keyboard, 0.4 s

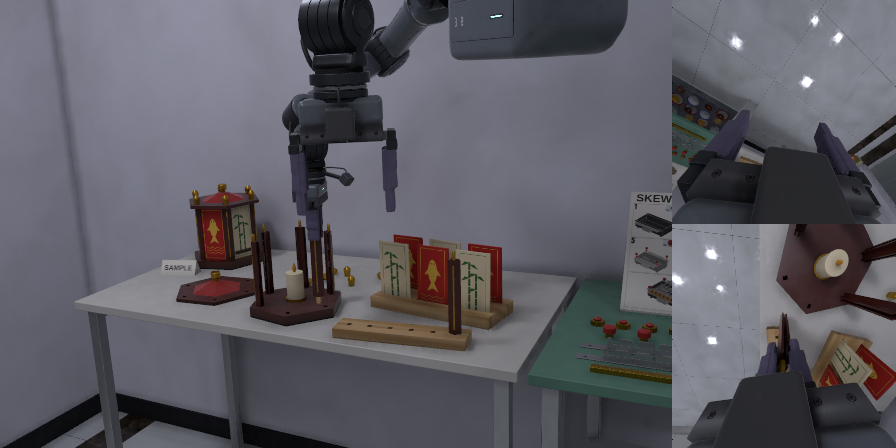R -70 396 1616, 0 100 -1, 21 1 98, 18. L 3 166 831, 0 100 0, -100 0 6, 94. Base. Camera 628, -1 23 97, 100 5 0

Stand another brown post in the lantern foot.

R> a70 f16 w33 q3 x18
